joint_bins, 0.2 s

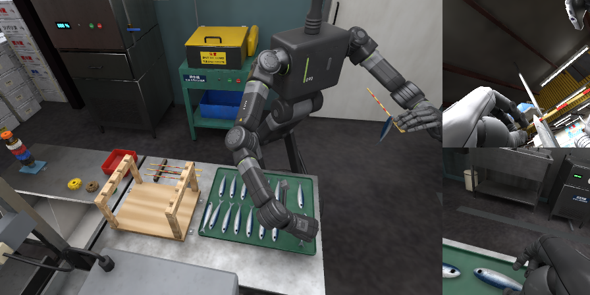R joints 46 42 -31 50 94 -83 -49, 504 -346 50, -31 29 -91, 69 73 0, 17, tips 15 24 124, 15 69 126, 6 43 74, -10 40 66, -21 39 59. L joints 54 23 -48 66 -15 79 97, 454 15 332, -38 -91 -18, 0 19 -98, 0, tips 17 -39 125, 27 -51 124, 4 -53 124, -12 -53 121, -27 -51 110. Torso joints 380. Base. Camera 834 -751 876, -69 26 -68, 41 91 -7

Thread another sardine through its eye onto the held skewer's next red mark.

128 128 128 128 128 128 128 45 128 128 128 128 128 128 128 128 128 128 128 128 128 128 128 128 128 128 128 128 128 128 0 128 128 128 128 128 128 128 128 128 128 128 128 128 128 128 128 128 128 128
